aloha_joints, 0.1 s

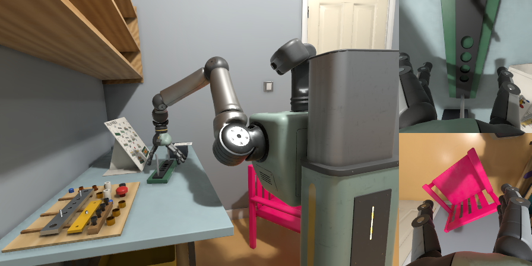R joints -18 141 18 97 -74 46 30, 485 -430 134, 0 0 -100, 0 100 0, 126, tips 0 -75 145, 23 74 147, 0 74 147, -23 74 147. L joints 143 -11 129 107 49 42 66, 481 421 55, 0 1 -100, 34 94 1, 126, tips 0 74 145, 23 -100 131, 0 -74 147, -23 -102 130. Torso joints 444. Base. Camera -491 492 338, 95 -26 -15, -27 -96 -6
[2.489, -0.190, 2.246, 1.875, 0.857, 0.726, 1.158, 1.00, 0.000, 0.074, 0.145, 0.023, -0.100, 0.131, 0.000, -0.074, 0.147, -0.023, -0.102, 0.130, -0.308, 2.458, 0.308, 1.685, -1.292, 0.807, 0.521, 1.00, 0.000, -0.075, 0.145, 0.023, 0.074, 0.147, 0.000, 0.074, 0.147, -0.023, 0.074, 0.147, 0.444, 0.000, 0.000, 0.000]

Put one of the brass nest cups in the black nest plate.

[2.524, -0.187, 2.224, 1.866, 0.882, 0.776, 1.143, 0.93, 0.000, 0.066, 0.145, 0.023, -0.103, 0.129, 0.000, -0.066, 0.147, -0.023, -0.102, 0.130, -0.307, 2.458, 0.308, 1.686, -1.292, 0.807, 0.521, 1.00, 0.000, -0.075, 0.145, 0.023, 0.074, 0.147, 0.000, 0.074, 0.147, -0.023, 0.074, 0.147, 0.444, 0.000, 0.000, 0.000]
